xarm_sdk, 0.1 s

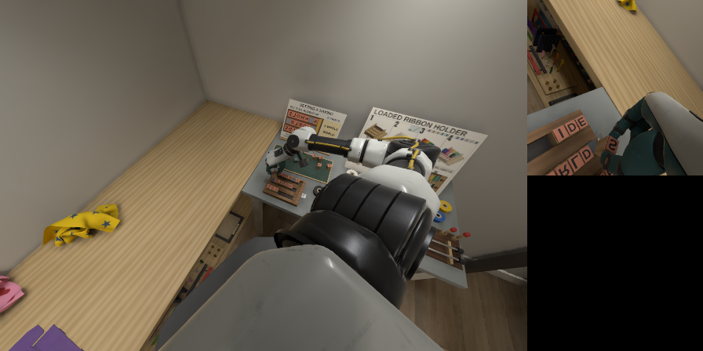R 339 -414 87, 0 0 -100, 66 75 0, 6, tips 15 32 124, 16 61 125, 7 45 63, -10 43 56, -22 42 51. Base. Head -44 55. Camera 42 -56 737, 41 -39 -82, -70 -71 0
arm.set_servo_cartesian([338.7, -413.5, 87.1, -179.9, 0.0, 139.0])
arm.set_gripper_position(57)
arm.move_thumb(15.1, 31.6, 124.1)
arm.move_index(15.8, 61.0, 125.4)
arm.move_middle(6.7, 45.2, 62.5)
arm.move_ring(-9.8, 42.6, 56.1)
arm.move_little(-22.1, 42.1, 51.0)
base.move(0.0, 0.0, 0.0)
head.move(-44.4, 55.3)

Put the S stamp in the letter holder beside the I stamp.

arm.set_servo_cartesian([314.5, -400.8, 86.7, -180.0, 0.0, 162.0])
arm.set_gripper_position(0)
arm.move_thumb(16.9, 48.3, 118.6)
arm.move_index(18.4, 44.2, 119.5)
arm.move_middle(6.6, 45.2, 62.4)
arm.move_ring(-9.9, 42.7, 55.8)
arm.move_little(-21.8, 42.2, 51.1)
base.move(0.2, 0.1, 0.0)
head.move(-44.2, 55.3)
